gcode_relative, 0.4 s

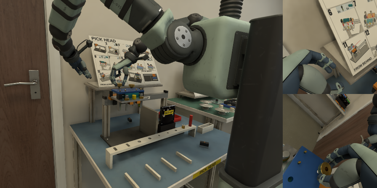R 371 259 290, -1 0 -100, 13 99 0, 20, tips 12 23 104, 19 56 105, 5 55 105, -9 37 47. L 477 375 312, -1 -57 -82, -100 0 1, 30, tips 12 -18 104, 20 -61 105, 6 -61 105, -9 -34 55. Base. Camera -318 519 401, 86 -47 -21, -47 -88 5

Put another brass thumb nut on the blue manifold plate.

T1 G91 G1 X0.1 Y-0.3 Z-8.0 A0.0 B0.0 C0.0 S5.4
T2 G91 G1 X0.0 Y0.0 Z0.0 A0.0 B0.0 C0.0 S30.5
